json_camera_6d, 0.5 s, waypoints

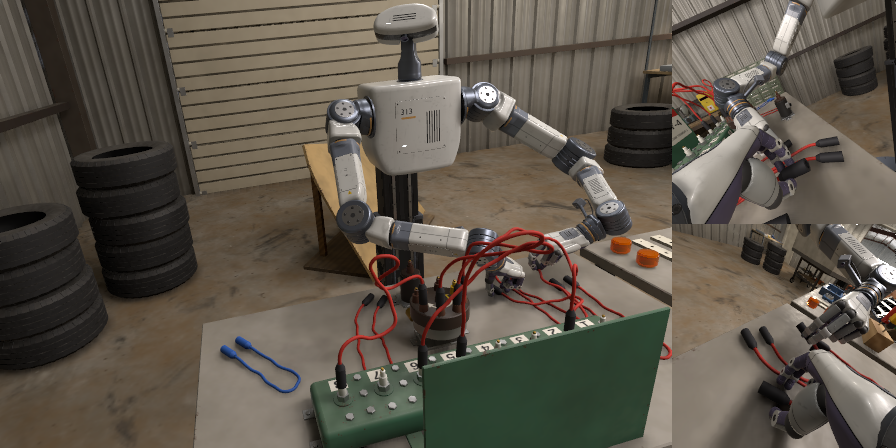R 442 178 1221, 5 82 56, 90 -28 34, 32, tips 15 23 124, 24 70 125, 6 70 125, -10 41 66, -21 39 60. L 557 112 1242, -32 79 52, 94 17 31, 13, tips 15 -30 124, 24 -58 126, 6 -59 125, -10 -42 57, -22 -41 51. Base. Camera 674, -9 -92 -37
{"right": {"position": [0.442, 0.178, 1.221], "rotation": [-0.437, -0.491, 0.754, 0.898, -0.281, 0.338], "gripper": 0.032, "thumb": [0.015, 0.023, 0.124], "index": [0.024, 0.070, 0.125], "middle": [0.006, 0.070, 0.125], "ring": [-0.010, 0.041, 0.066], "little": [-0.021, 0.039, 0.060]}, "left": {"position": [0.557, 0.112, 1.242], "rotation": [-0.160, -0.588, 0.793, 0.935, 0.167, 0.313], "gripper": 0.013, "thumb": [0.015, -0.030, 0.124], "index": [0.024, -0.058, 0.126], "middle": [0.006, -0.059, 0.125], "ring": [-0.010, -0.042, 0.057], "little": [-0.022, -0.041, 0.051]}, "base": [0.000, 0.000, 0.000]}

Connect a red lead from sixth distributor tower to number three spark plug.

{"right": {"position": [0.442, 0.179, 1.221], "rotation": [-0.437, -0.492, 0.753, 0.898, -0.282, 0.337], "gripper": 0.018, "thumb": [0.015, 0.028, 0.124], "index": [0.024, 0.060, 0.125], "middle": [0.006, 0.062, 0.125], "ring": [-0.010, 0.040, 0.066], "little": [-0.021, 0.039, 0.060]}, "left": {"position": [0.557, 0.112, 1.241], "rotation": [-0.161, -0.588, 0.793, 0.935, 0.167, 0.313], "gripper": 0.000, "thumb": [0.017, -0.047, 0.119], "index": [0.022, -0.047, 0.122], "middle": [0.006, -0.053, 0.123], "ring": [-0.010, -0.043, 0.056], "little": [-0.021, -0.041, 0.051]}, "base": [0.000, 0.000, 0.000]}
